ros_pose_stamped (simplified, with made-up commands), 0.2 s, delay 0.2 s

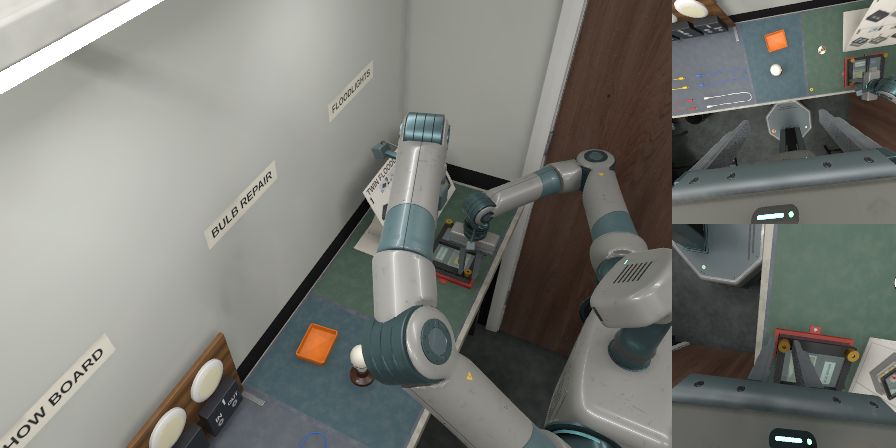R 441 -407 54, 0 0 -100, 100 0 0, 31. L 460 -7 547, 0 0 -100, 0 -100 0, 128. Base. Camera 208 673 1329, 38 -60 -71, -87 -49 -6
right_pose: {position: {x: 0.4409, y: -0.4067, z: 0.0540}, orientation: {x: -0.707, y: -0.707, z: -0.001, w: 0.001}}
right_gripper: {position: 0.0306}
left_pose: {position: {x: 0.4604, y: -0.0070, z: 0.5474}, orientation: {x: -1.000, y: 0.000, z: 0.001, w: 0.001}}
left_gripper: {position: 0.1280}
base: {forward: 0.0000, left: 0.0000, turn_left: 0.000}

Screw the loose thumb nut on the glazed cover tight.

right_pose: {position: {x: 0.4413, y: -0.4068, z: 0.0546}, orientation: {x: -0.231, y: -0.973, z: -0.002, w: -0.001}}
left_pose: {position: {x: 0.4604, y: -0.0070, z: 0.5474}, orientation: {x: -1.000, y: 0.000, z: 0.000, w: 0.001}}
